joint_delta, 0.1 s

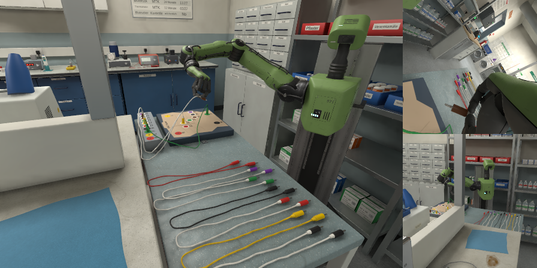R joints -14 123 76 75 65, 488 -400 160, 41 18 -90, 6 97 23, 0, tips 18 37 106, 20 53 107, 6 45 63, -10 43 56. Torso joints 467. Base. Camera 1113 155 411, -67 -59 -45, -66 75 1

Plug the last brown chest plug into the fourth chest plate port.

R498468456568393500t501506497i500495497m500499501r500499501 B500500500
